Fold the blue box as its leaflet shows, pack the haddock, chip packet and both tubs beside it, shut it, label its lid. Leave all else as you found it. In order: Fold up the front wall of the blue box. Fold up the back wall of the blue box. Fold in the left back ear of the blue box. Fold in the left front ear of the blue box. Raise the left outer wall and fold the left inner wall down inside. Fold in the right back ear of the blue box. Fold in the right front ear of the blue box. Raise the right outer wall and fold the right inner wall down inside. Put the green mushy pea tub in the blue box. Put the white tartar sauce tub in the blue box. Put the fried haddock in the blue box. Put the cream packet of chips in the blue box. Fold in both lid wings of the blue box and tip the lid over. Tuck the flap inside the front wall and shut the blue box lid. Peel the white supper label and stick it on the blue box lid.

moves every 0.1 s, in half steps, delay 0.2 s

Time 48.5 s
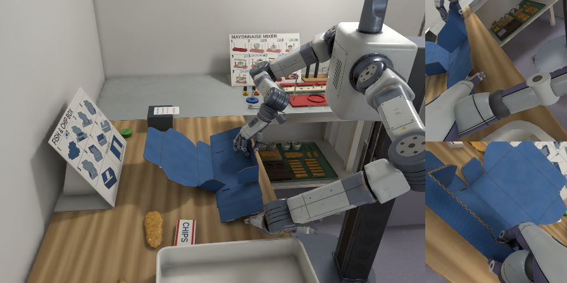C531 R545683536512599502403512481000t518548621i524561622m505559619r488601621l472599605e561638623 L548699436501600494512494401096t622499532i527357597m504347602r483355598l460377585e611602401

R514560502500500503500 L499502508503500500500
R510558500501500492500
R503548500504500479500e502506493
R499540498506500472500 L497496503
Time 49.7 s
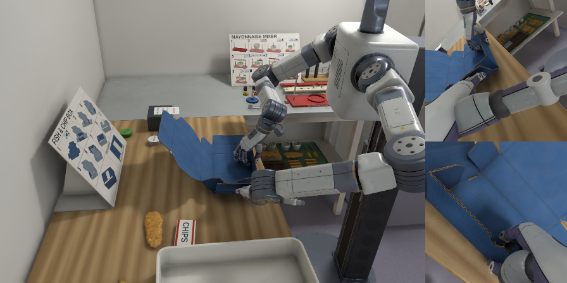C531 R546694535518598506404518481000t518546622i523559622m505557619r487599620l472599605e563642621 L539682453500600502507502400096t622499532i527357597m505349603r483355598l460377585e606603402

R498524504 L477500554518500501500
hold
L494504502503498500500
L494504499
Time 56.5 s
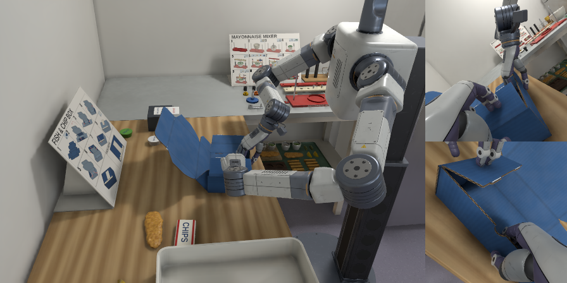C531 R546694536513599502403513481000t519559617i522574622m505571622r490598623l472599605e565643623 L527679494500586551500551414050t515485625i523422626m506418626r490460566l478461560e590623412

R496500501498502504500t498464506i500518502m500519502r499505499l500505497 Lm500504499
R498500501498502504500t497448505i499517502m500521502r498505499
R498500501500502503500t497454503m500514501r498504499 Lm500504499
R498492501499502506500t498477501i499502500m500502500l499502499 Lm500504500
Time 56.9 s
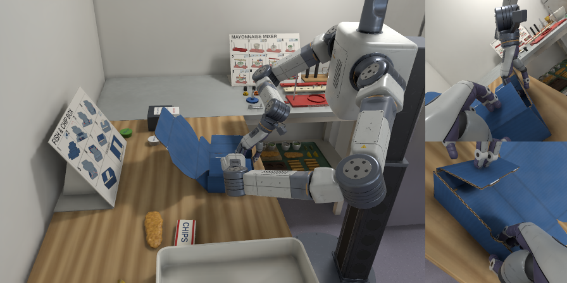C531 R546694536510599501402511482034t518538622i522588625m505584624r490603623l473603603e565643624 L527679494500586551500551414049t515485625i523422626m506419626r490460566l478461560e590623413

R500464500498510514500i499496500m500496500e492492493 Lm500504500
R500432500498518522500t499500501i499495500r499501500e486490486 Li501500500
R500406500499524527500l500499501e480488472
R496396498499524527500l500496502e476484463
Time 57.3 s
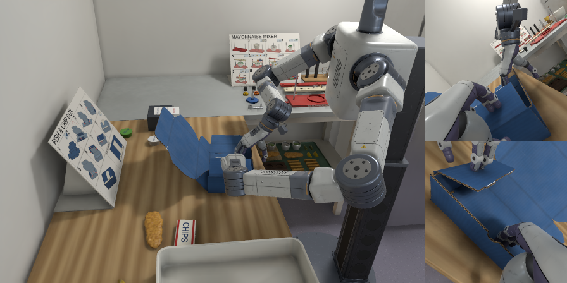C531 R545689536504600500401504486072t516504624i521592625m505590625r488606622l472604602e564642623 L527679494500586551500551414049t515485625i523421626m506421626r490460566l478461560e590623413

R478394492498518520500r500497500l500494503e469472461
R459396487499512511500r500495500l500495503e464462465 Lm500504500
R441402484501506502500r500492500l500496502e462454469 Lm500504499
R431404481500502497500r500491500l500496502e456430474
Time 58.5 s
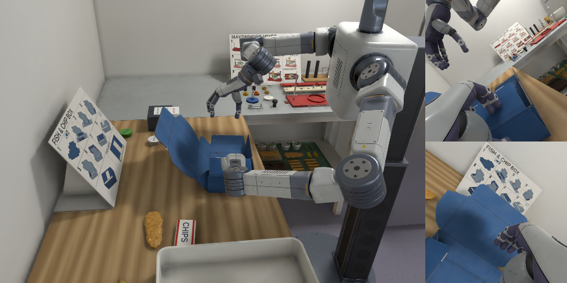C531 R511639530495600500400495502070t515504624i521590625m505589625r488590622l473592608e545603612 L527679494501586551500551414047t515485625i523421626m506424625r490460566l478461560e590623413

R379494503499500493500 Li501500500
R379494503499500493500 Lm500498501
R379494503499500493500 Lm500498501
R382500503499500493500
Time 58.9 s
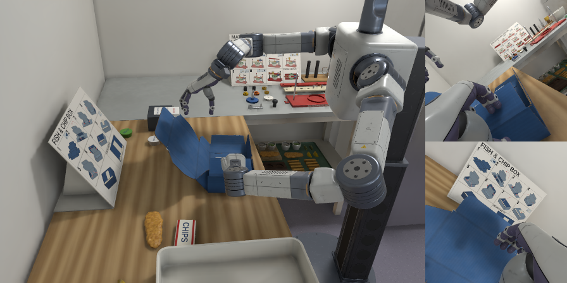C531 R489637530501600500400501502070t515504624i521590625m505589625r488590622l473592608e544600605 L527679494500586551500551414047t515485625i524422625m506423625r490460566l478461560e590623412

R399526502501500494500e500490430 Li499500500
R426554501e502492445 Lm500498500
R470570501e501500482
R510564502
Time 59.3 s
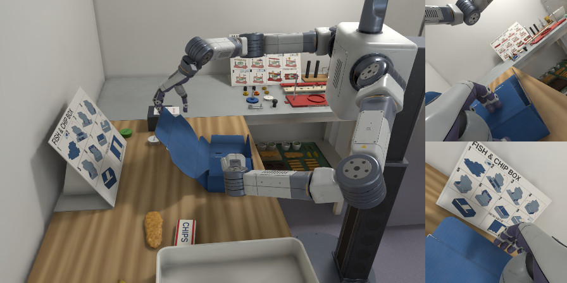C531 R468638530507600499400507502070t515504624i521590625m505589625r488590622l473592608e543598592 L527679494500586551500551414048t515485625i524422625m506422626r490460566l478461560e590622413

R548530502501500507500
R572494501501500514500 Lm500500501
R587468499500500526500
R592466500499500531500e505488573 Li501500500
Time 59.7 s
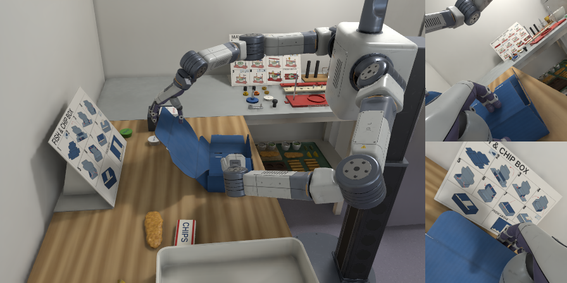C531 R470647530504600499400504502070t515504624i521590625m505589625r488590622l473592608e543599600 L527679494501586551500551414049t515485625i523422625m506421625r490460566l478461560e590623413

R594472499499500537500
R594478499500500538500
R596484497502500537500l499498501
R598490498501500533500e503500516 Li499500500
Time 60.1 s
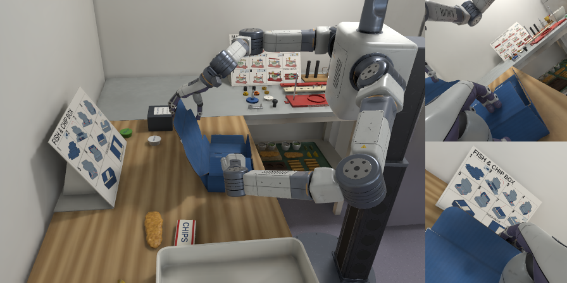C531 R487640530481598499402481502070t515504624i521590625m505589625r488590622l473593608e544598612 L527679494500586551500551414048t515485625i524422625m506421625r490460566l478461560e590623413

R600494497501500527500l500496501e500494503 Lm500501500
R591496498501500520500l500496501e498488491
R558498499e498492491
Re499496493
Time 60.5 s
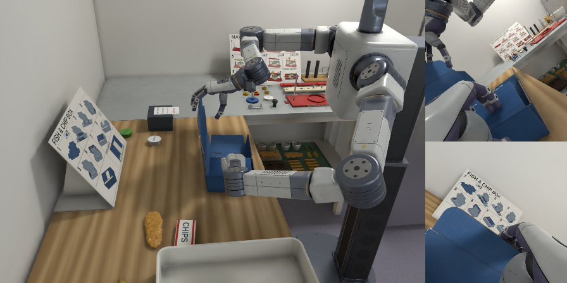C531 R505637530460592500408460501070t515504625i521590625m505589625r488590622l472591609e545597613 L527679494500586551500551414048t515485625i523422625m506421625r490460566l478461560e590623413

R502500499500502500500l500501500
hold
hold
Rl501499500
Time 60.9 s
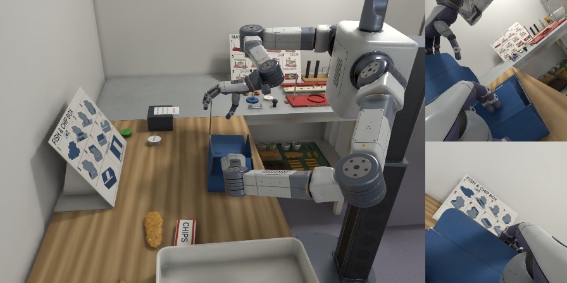C531 R510637530457590500410457502070t515504625i521590625m505589625r488590622l472590609e545596612 L527679494501586551500551414048t515485625i523422625m506421625r490460566l478461560e590622413

Rl501500500
hold
R502502499
Lm501501500
hold
Rl500499500
hold
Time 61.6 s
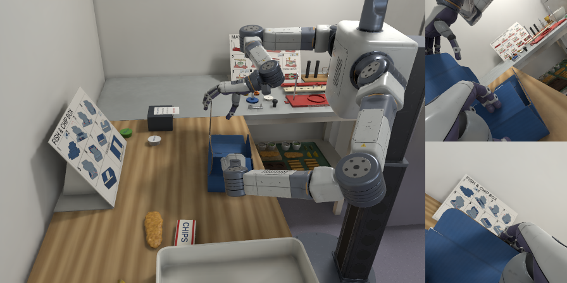C531 R511637530457590500410457502070t515504625i521590625m505589625r488590622l473591608e544597612 L527679494500586551500551414048t515485625i523422625m507421625r490460566l478461560e590622413

hold
Rl500498501 L498504507497502500500
Rl500499501 L491506520496502501500m500501500
Rl500498501 L488510530490502500500
Rl499500500 L491514533482500499500m499499501
Rl500501499 L494516528472500500500
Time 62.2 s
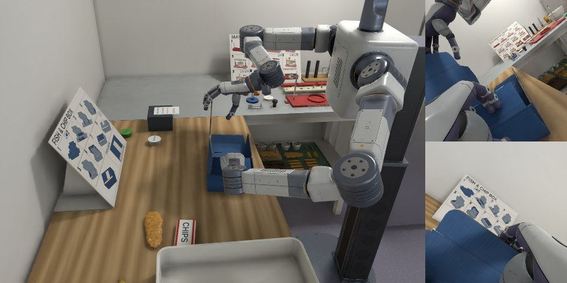C531 R511637529457590500410457502070t515504625i521590625m505589625r488590622l472590609e545597612 L526679497501587549499549413047t515485625i523422625m507423625r490460566l478461560e588623414

L498518520464500500500
L498518514459500500500m499498502
Rl500503499 L500520513456500500500
L499516508464500500500m500498501
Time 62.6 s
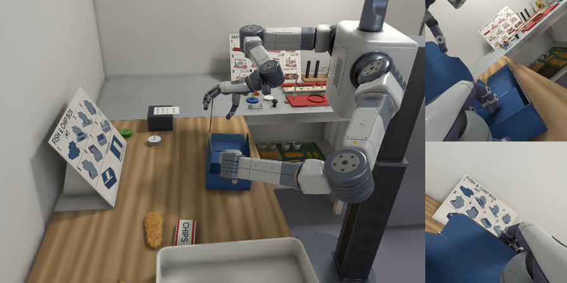C531 R511637530457590500410457502070t515504625i521590625m505589625r488590622l473589609e544597612 L526682501500596530499530404048t515485625i523422625m506422625r490460566l478461560e583620416

Rl499504499
hold
Lm500501500
Rl500499500
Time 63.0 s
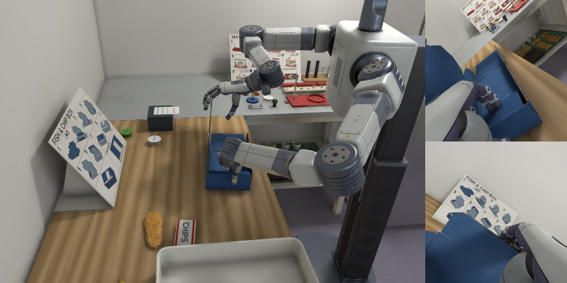C531 R511637530457591500410457502070t515504625i521590625m505589625r488590622l472593608e544597612 L525684501500599515499515401049t515485625i523422625m506420626r490460566l478461560e579618417

L500504500494500499500t500499500m500501499
L498508507482500499500t501492499i500504500m500505499r500500499l501500499e478488510
Rl501498501 L494514512469502499500m500505499r500500498l501499498e461484521
L493516516462504500500e448484531
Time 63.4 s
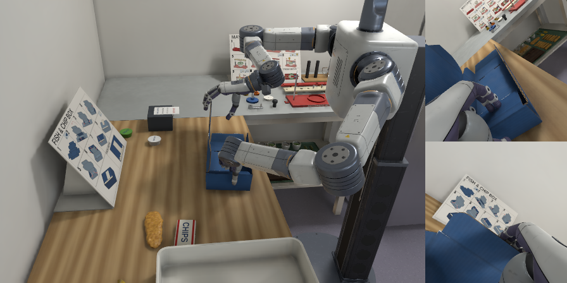C531 R511637530457590500410457502070t515504625i521590625m505589625r488590622l472592608e544597612 L525685501500599510499510401047t515483624i523422625m506420625r490460566l479461559e578617418

Rl501499501 L492518512460502501500r500500498e449488536
L492516509460502501500t500496500i500503500m500504500l500500499
Rl499500500 L495516504460502501500t499504501i500501500m500502501r500500502l500500502
L498516501460500501500r500500502l500500502
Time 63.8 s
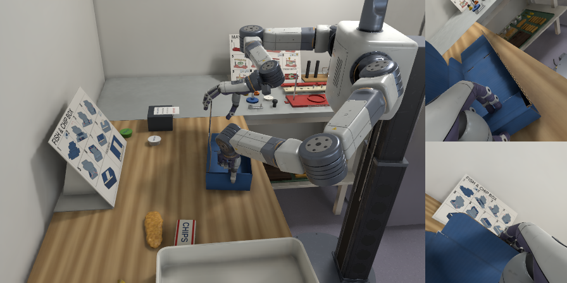C531 R511637530457590500410457502070t515504625i521590625m505589625r488590622l473590609e544597612 L524687503500599485497485401037t516477624i523425625m506424625r490460564l479460557e568615424

Rl499502499 L499516498460500501500t499505501r500500502
L499516498460500501500t500501500m501501500l500501501
L499514498464500500500
L499508498477500500500
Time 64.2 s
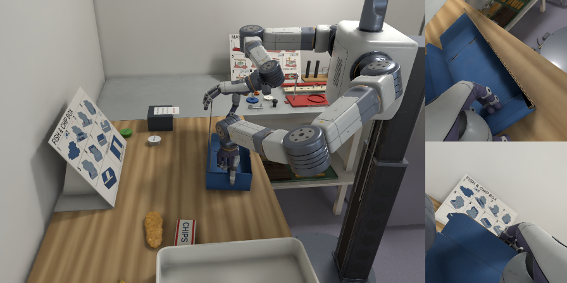C531 R511637530457590500410457502070t515504625i521590625m505589625r488590622l473590609e544596612 L524690502499591459497459409041t515482625i523426625m506425626r490460566l479461559e560614432

Rl499503499 Li501500500m500501500
L499504496497500500500
Rl499503499 Lm499502500
L500504497
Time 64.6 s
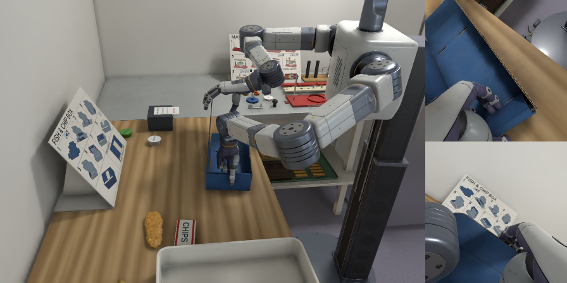C531 R511637530457590500410457502070t515504625i521590625m505589625r488590622l473591608e544597612 L524690502498587450497450413041t515482625i524426625m507425625r490460566l478461560e557614436

Lt500491499i499504499m499504499r500500499l501500499
Lr500500498l501499498
R500484503500498500500
R496454508502496499500l500499500 Lm500505499r500499498l500499498
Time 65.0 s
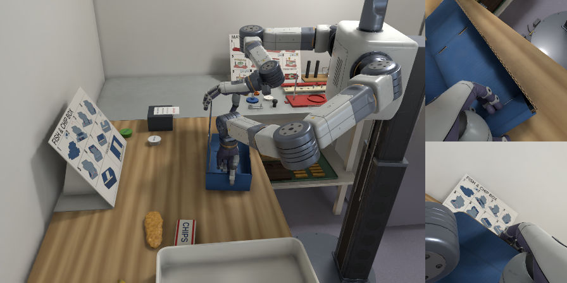C531 R511637530457590500410457502070t515504625i521590625m505589625r488590622l472593608e544597612 L524691502498587450497450413039t515480624i524427625m506425625r490460565l479461559e557614436

R500440523502488496500 Lt501492499i500504500m500506499r500499498l500500498
R513458541502478493500e516470574 Lt501491499m500507499
R528488557502470490500e528482601 Lt501490498i499505499m500507498r500500498
R534506565503466487500e538492611 Lt501489498i499506499m500508498l500500499
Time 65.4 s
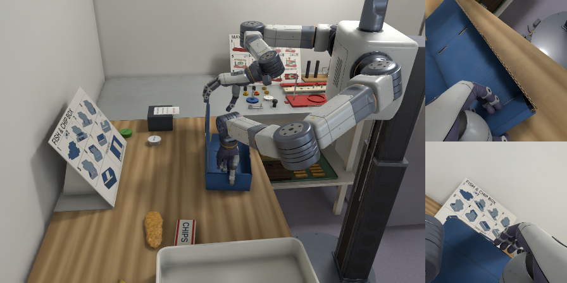C531 R512629533460592498409460495070t515504625i521590625m505589625r488590622l473589609e546592619 L524691502498587450497450413038t515479624i524427625m506425625r490459563l479460557e557614436

R536516564504464486500l499503499e545498610
R536518561504464486500e553502607 Lt500489498i499507499m499509498l500499499
R536518561504464486500e560500603 Lt500488498r500499499
R537518562503466487500e569498598 Lt501487498i499508499m499510498e497500503
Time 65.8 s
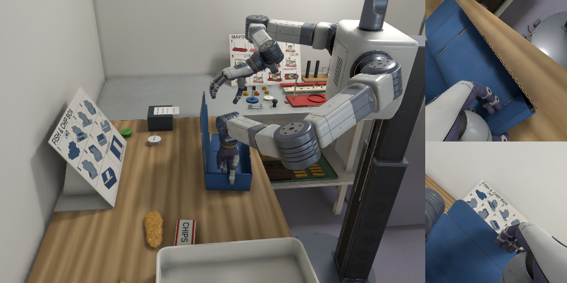C531 R519631545469595492410468472070t515504625i521590625m505589625r488590622l473589609e555591640 L524691502499587451497451413035t515477623i524428625m507426625r490459561l478460556e558613436

R537518562503466487500 Lt501486497m500510497r500500499l501500499
R537518562504464486500
R529514551504470489500 Lt501484497i500507498m500509497r500500499
R515508529 Lt501485497i500508498m500509497r500499499l500500499
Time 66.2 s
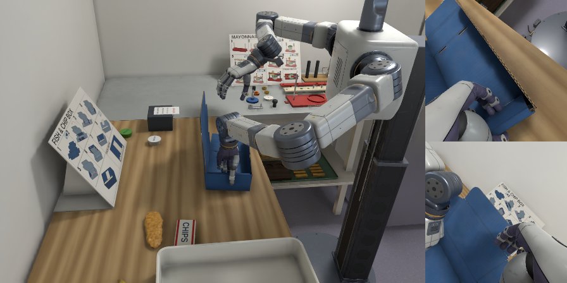C531 R527634557479597489416476451070t515504625i521590625m505589625r488590622l473589609e568590658 L524691501499587451497451413030t515475623i523430625m506428624r490459560l479460554e557613436

R505504509500494497500
Lt501483496i499511497m499512497r500499499
Lt501483496i499511497
R497500500 Lt501482495i498511497m499512496r500500499l500499499
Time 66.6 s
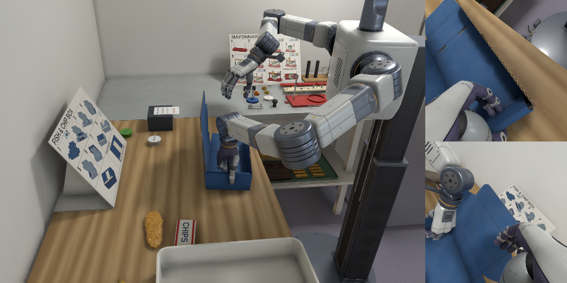C531 R529635561483598488420479444070t515504625i521590625m505589625r488590622l473589609e574590663 L524690501499587451497451413024t515471622i524433624m506431624r490458559l479460554e557613436

Lt501481495i499510498m500511497
R497500503 Lt501481495i499510498m500510497r499500499
R497500503 Lt502483495i499510497m500510497r499500499
Lt502482493i498511496m500511496l500500499
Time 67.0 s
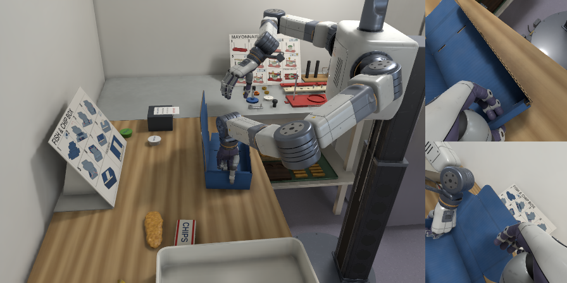C531 R529635561483598488420479444070t515504625i521590625m505589625r488590622l473589609e573590663 L524691501499587450497450413010t515464621i523439624m506438623r490458558l478459553e557613436

Lt502480493i498512496r500499499
Lm500512496r500499499
Lt502479492i498513496r500499499
Lt501482493i499510496m499510496r500500499
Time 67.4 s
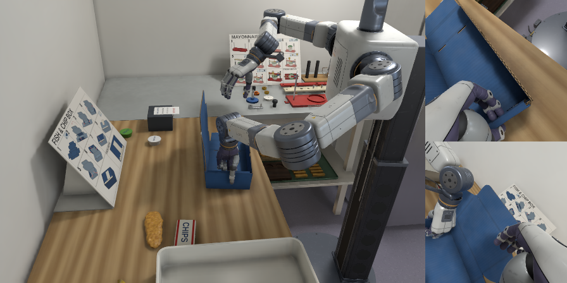C531 R529635561483598488420479444070t515504625i521590625m505589625r488590622l473589609e574590663 L524690501498587451497451413010t515464622i523440624m506438623r490457557l478459552e558613435

Lt500493498i500504499m500504499
L498504501t500501500i500499500m500499500r500500501
L497502503t500503500i500497500m500497500r500500501
R498504504 L494500502497502500500t500503500i500495500m500495500
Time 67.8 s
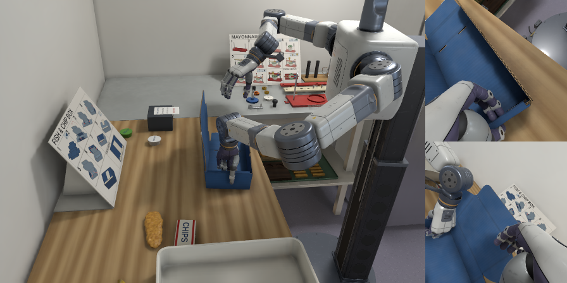C531 R529635561483598488420479444070t515504625i521590625m505589625r488590622l473589609e574590663 L524691501498587451497451413012t515465622i523439624m506438623r490457557l478459552e558613435

R502522524502494499500 L494490502506502501500t500502500
R506544552505488496500 L497480500513500500500m500498500
R512560575507484492500 L500474500520500499500t500502500l500500501
R515566586507480492500 L503478500524500498500t500505501i500498500m500498501r500500502
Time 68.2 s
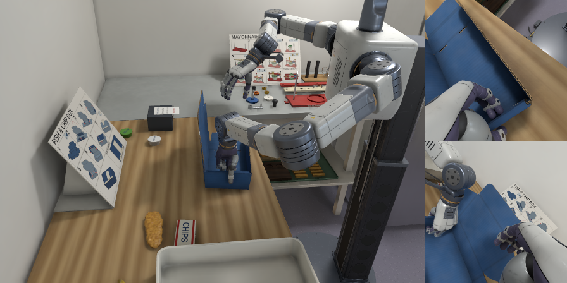C531 R529639565484598489422481441070t515504625i521590625m505589625r488590622l473589609e578591666 L522689502498589454497454411019t515468622i523434624m506434623r490457558l478459552e558613434

R516572587508480494500e576504544 L500488497527500499500t500506502i500497501m500497502r500503504l501503503
R513572587508480494500 L499496496527500499500t500506502i500497501m500497502r500503504l501502504
R512574585509480492500 L498500494527500499500i500497501m500498501r500501502
R512572585508478491500 L499500496527500499500r500500502
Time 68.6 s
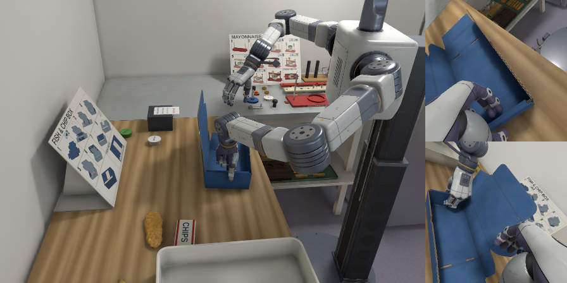C531 R533653582490599492429487430070t515504625i521590625m505589625r488590622l473589609e593593675 L523686502499595470496470405028t515474624i523431625m506431625r490460561l478461555e564613428

R513572587508478494500 L501500494527500499500r500500502l500500502
R513570587508480494500 L499500496526500500500t500501500r500501503
R515574588508480494500 L499500496526500500500r500500502
R512570582509480492500 L499502496526500500500r500500502l501500502
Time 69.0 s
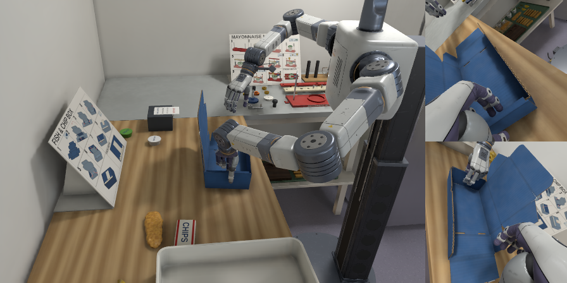C531 R535667599496600496439494421070t515504625i521590625m505589625r488590622l473589609e603594679 L523686502500599488496487401031t515476624i523430625m506430625r490460564l478461557e569615424

R508548558506484495500 L499512496520500499500
R503520526 L500524497
L502530499
L503532500e495506507
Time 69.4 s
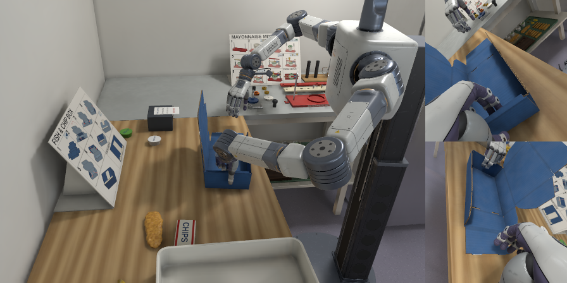C531 R537676611500600499447499415070t515504625i521590625m505589625r488590622l473589609e606596680 L522688502500600500496500400031t515477624i523430625m506430625r490460565l479461559e573618422

L503530497r500500503
Lr500500503
Lr500500506
Lr500500507
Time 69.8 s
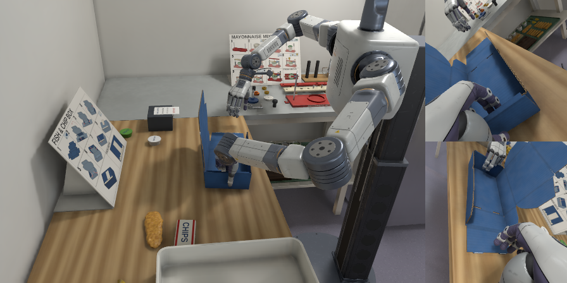C531 R538676611500600499447499415070t515504625i521590625m505589625r488590622l473589609e606595680 L522690503498600501496501400031t515477624i523430625m506430625r490460561l479461559e573618422

Lr500500508
Lr500500509
hold
L503524495r500499508
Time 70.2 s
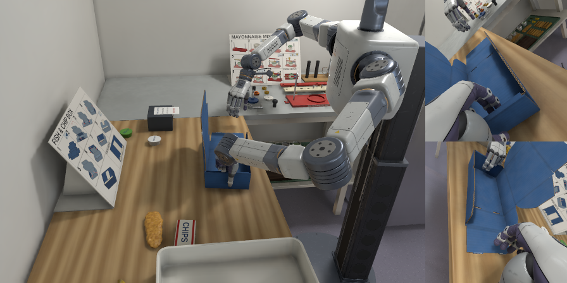C531 R538676611500600499448499415070t515504625i521590625m505589625r488590622l473589609e606595679 L522690502497600501496501400031t515477624i523430625m506430625r490460562l479461559e573618422

hold
R495502497 Lr499499509
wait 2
Lr500499510
hold
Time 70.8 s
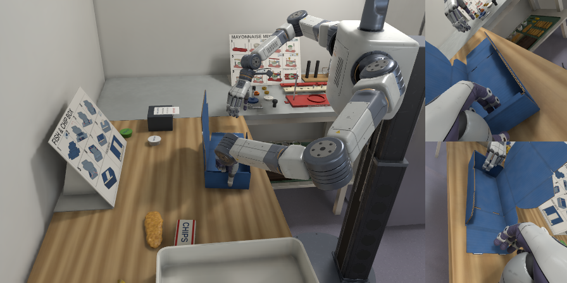C531 R538676610500600499448499415070t515504625i521590625m505589625r488590622l473589609e606596679 L522689502497600501496501400031t515477624i523430625m506430625r490461563l479461560e573618422

Lr500498511
Rt503501500i500502500m499500501
Rt528517500i501516497m499509501r500503500 Lr499498511
Rt551542488i503531490m500529499r499515499l498507497 Lr499498511
Rt552566470i505541480m500545491r497536490l492520490
Rt522575455i504532481m501546482r496543482l489527483
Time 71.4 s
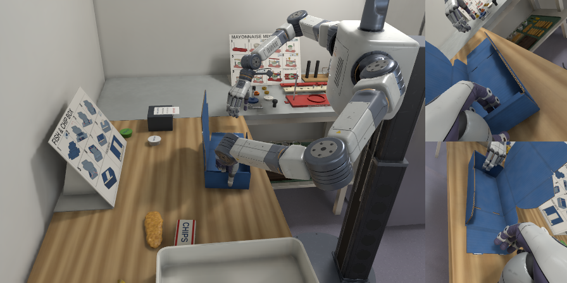C531 R538676610500600499448499415070t532513626i521599624m504595626r488592622l473589609e606596679 L522689502497600502496501400031t515477624i523430625m506430625r490461565l479461560e573618421

Rt491561460i503519486m500530482r496532483l490527479 Lr500497510
Rt483534477i501509492m500514489r498515489
Rt486515490i501507493m500508492r499509491
Rt493505497m500505495l498504495
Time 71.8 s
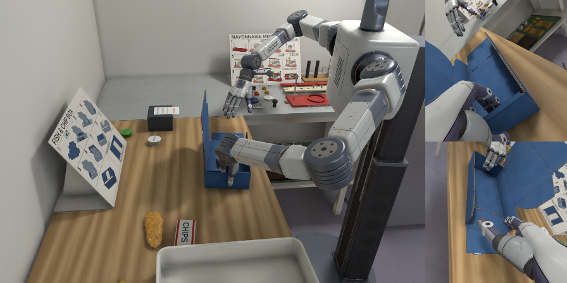C531 R538676610500600499448499415032t566595579i526638603m504646609r483638605l462616593e606596679 L522689502496600502497502400031t515477624i523430625m506430625r490461565l479461560e573618421

R477508500t496502500m500504496 Lt500496500i500505500m500505500r500499504
R442522501500498500500r500502498 Lr500499502
R408532500500496500500e419514470 L502530499t500496500i500505500m500505500r500499501
R393536494t499500500e411516463 L502528499t500496500i500505500m500505500
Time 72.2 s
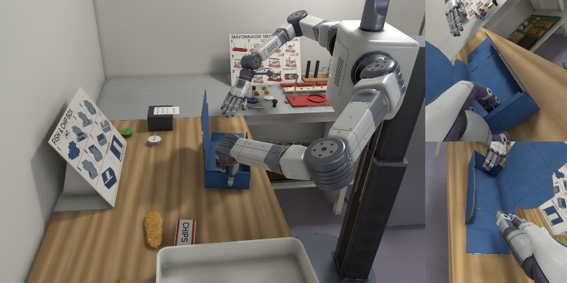C531 R536677611500600499448499415029t556604574i527643597m504653602r483644598l461620589e603596678 L522689502496600502497502400027t515475624i523432625m506433625r490460565l479461559e573618422

R393536489502498499500t500500499e411520456 Li500505500m500505500
R398538482e418528453 L502526496t500497500i500505500m500505500
R415550471e426538449 Lt500497500i500505500m500505500
R448566455e442540454 Lt500496500i500505500m500505500
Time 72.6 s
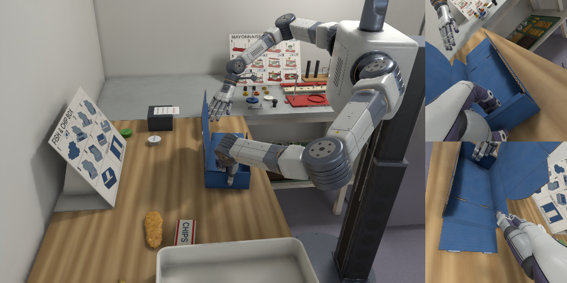C531 R517684610500600500449500414030t555604574i527644597m504653602r483645597l461620589e585601670 L522690503497600501496501400017t515470624i524439625m506439625r491459560l479461559e573618422

R490564446503496500500e458528464 L502526496t500499500i500505500m500505500
R535534451507492497500e476494483 Lt500501500i500506500m500505500
R563500457513490494500t499500500 Li500506500m500505500
R573486457517492492500i500501499 Lt500493499i499502499m500502499
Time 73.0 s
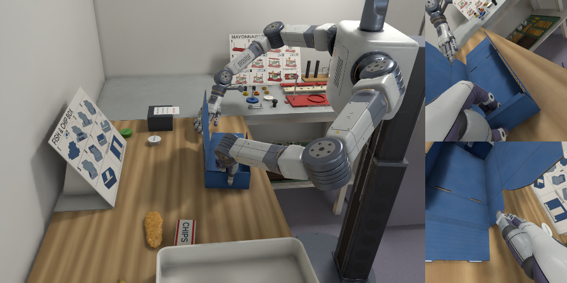C531 R509694601501600501451501413030t556604574i527644597m504653602r483645597l461620589e576605663 L522690503497600501496501400009t515469624i524444626m506445625r491460560l479461559e572618422

R570486446515494493500 Lt502479494i498507496m499507495r499500504l500500498
R563492434511496494500t500501500i502501499 L502526493497502493500t503468487i497512493m499512492r499499501
R548496425t499501500 Lt504465484i497514493m499514492r499499499l501500497
R532500418t500500501i503500499e462496466 L502524496t504465483i497514493m499514492r500499499
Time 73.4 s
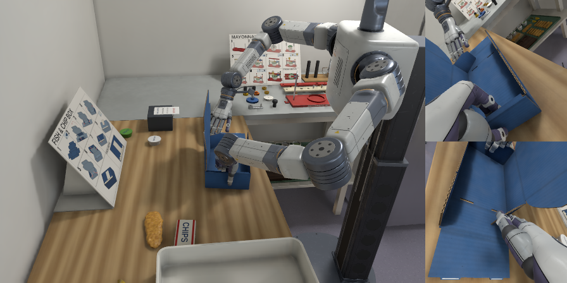C531 R523692593505599511455512411030t555604574i524644597m504653602r483645597l460620589e573598662 L522690503497600501496501400005t515468625i523448625m506448624r490459559l479461558e572618422

R513500415500502497500i501501498 Lt504465484r500500499l501499498
R491500412t501500500m501501499 Lr500500499l501500498
R479500427i500501498m501501499 L503522495501500494500i493511495l500500498
R482502458500500500500l500502497
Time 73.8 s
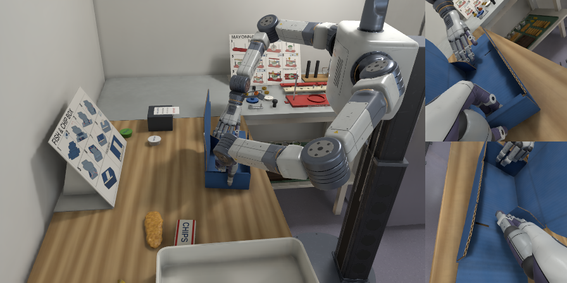C531 R529691577506599512455513412029t556604575i527643598m504653603r483644598l460620588e565598654 L522691503498600500496500400003t516468624i527450624m507450623r490457556l479460556e572618423

R497488503t501499500i500501498 Li494512494l500500498
R516464546500498500500 Li498514493l500499498
R539448577t499500500l498503496e565456574
R559454589497502500500l499503496e588466583
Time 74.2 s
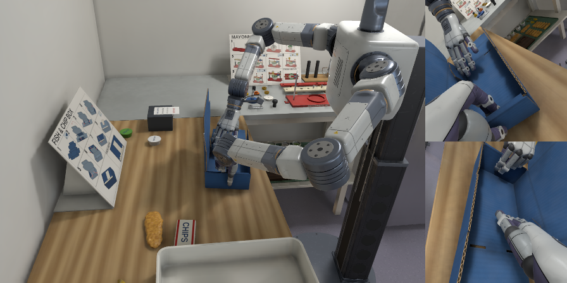C531 R528690571506599512455513412028t556604574i527641600m505653602r483645597l461620589e565597654 L522691502499600500495500400003t515467624i520449624m507449623r490457556l479461554e572618423

R572470589494506502500i500503497e606480587 Li495513494l500499499
R579484588494510502500
R587496582494512502500i500503496
R590502577493514503500i500502497e650520564
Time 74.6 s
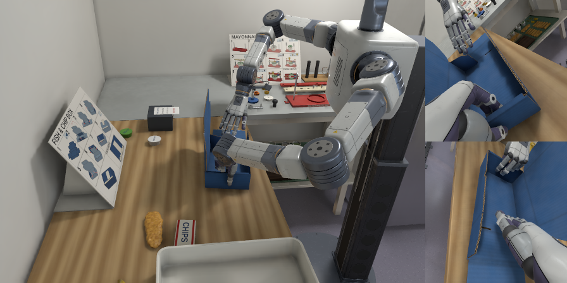C531 R539682588505599509453510412029t555604574i527642599m505653602r483645597l461621588e585592671 L522691503498600500496500400003t516468624i527450624m507449623r490457555l478459552e572618423

R594518563491512505500i500500499
R599538541491512505500
R583558513491508505500i500499501
R541574487494500502500
